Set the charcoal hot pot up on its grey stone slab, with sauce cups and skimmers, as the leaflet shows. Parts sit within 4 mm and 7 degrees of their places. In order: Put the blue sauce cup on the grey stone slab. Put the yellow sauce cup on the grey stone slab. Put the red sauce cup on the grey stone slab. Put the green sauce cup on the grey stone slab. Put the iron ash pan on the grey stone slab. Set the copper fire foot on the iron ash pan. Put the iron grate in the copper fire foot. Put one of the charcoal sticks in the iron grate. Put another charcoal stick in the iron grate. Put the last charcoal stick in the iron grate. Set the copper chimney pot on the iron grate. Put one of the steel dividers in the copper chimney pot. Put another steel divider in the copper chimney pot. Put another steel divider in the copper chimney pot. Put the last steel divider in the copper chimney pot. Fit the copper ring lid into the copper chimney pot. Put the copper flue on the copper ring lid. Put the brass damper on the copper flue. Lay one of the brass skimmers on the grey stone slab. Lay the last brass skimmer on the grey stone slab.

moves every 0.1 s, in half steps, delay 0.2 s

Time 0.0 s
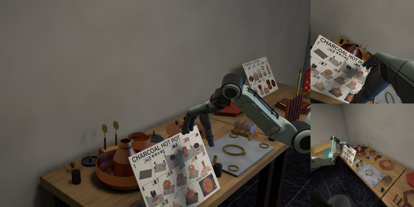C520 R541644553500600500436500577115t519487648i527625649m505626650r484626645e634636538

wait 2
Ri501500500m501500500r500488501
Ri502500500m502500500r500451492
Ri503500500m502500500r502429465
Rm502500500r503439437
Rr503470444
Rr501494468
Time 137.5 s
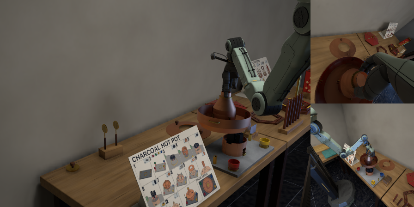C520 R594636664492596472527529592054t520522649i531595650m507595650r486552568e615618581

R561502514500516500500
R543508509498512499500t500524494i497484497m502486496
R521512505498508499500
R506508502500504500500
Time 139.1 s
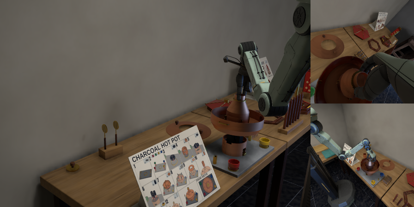C520 R608641668488596473540529587054t519521649i531594650m509595650r486552568e620619581

R502500497499506502500
R500500497500506500500
R500500497
R501500498t503525495
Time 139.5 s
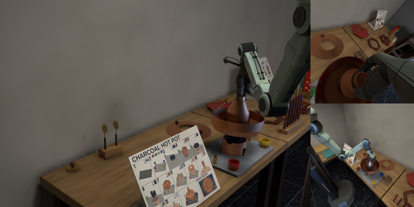C520 R608643668487596474543529585054t519521649i531594650m509595650r486552568e620619580

R501500498
R501500498
R501500498
R500500497
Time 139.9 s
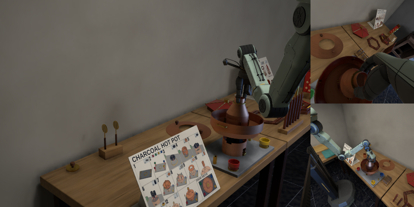C520 R608645668487596474543529585054t521521649i531594650m509594650r486552568e620620579

R500500497
R500500497
R500500497
R500502497
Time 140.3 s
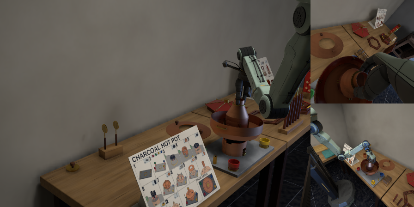C520 R608648667487596474543529585054t521521649i531594650m509594650r486552568e620620578

R501502498
R501500498
R501500498
R500500497
